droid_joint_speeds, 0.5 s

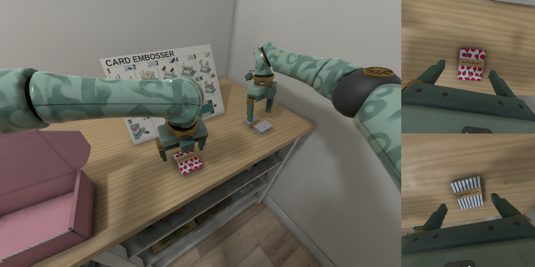R joints 114 35 -102 45 -124 123 -52, 646 -392 59, -19 -6 -98, 32 -95 -1, 103. L joints 121 2 -101 91 118 -96 124, 527 -54 67, 25 2 -97, 10 -99 1, 102. Torso joints 169. Base. Head -16 42. Camera 228 -23 407, 71 -20 -67, -28 -96 0

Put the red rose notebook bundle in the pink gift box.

[-0.02, 0.02, 0.01, 0.03, 0.00, -0.02, 0.02, 0.06, -0.04, -0.08, -0.02, -0.14, 0.06, 0.01, 0.07, 0.07, 0.000, 0.000, 0.000, 0.000, 0.00, 0.00]
